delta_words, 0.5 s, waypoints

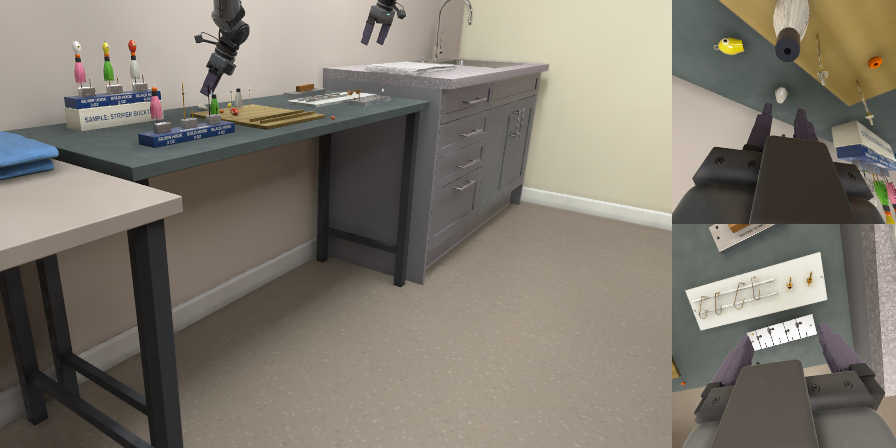R 140 57 2113, -27 94 21, 61 0 80, 94. L -403 213 1752, -46 89 3, -9 -1 -100, 33. Base. Camera 1099, 1 35 94, 100 -3 0

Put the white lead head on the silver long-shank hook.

R up 1 tipaway 0 L left 1 down 6 away 6 tipaway 0 B500500500
